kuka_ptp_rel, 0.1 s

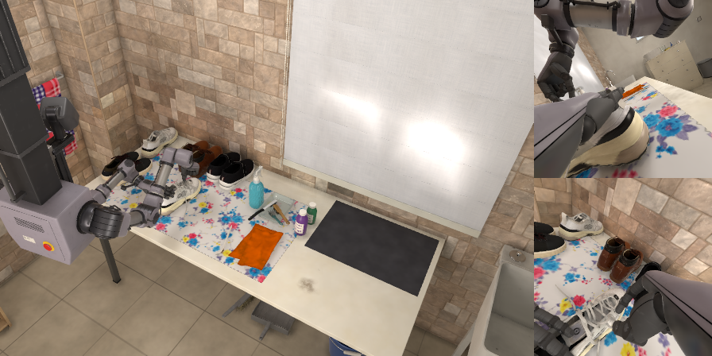R joints 45 -7 78 4 -93 5, 663 -174 907, -13 18 -98, 99 7 -12, 3, tips 15 33 124, 22 59 125, 5 44 74, -11 40 66, -27 37 60. L joints 38 -13 59 56 -93 -73, 550 -61 788, -15 -48 -87, -3 88 -48, 30, tips 55 -103 75, 30 -143 97, 5 -153 102, -20 -145 97, -44 -121 86. Torso joints 370. Base. Camera -801 -1124 2333, 73 25 -64, 35 -94 2

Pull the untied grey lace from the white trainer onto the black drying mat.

R: PTP_REL {A1 0.43, A2 0.61, A3 -0.71, A4 2.16, A5 0.16, A6 -3.79}
R: GRIP(2.9)
L: PTP_REL {A1 0.08, A2 -0.02, A3 -0.12, A4 0.00, A5 0.05, A6 -0.03}
L: GRIP(14.3)
L: SET_ring({ring_x 1.0, ring_y -0.1, ring_z 0.9})
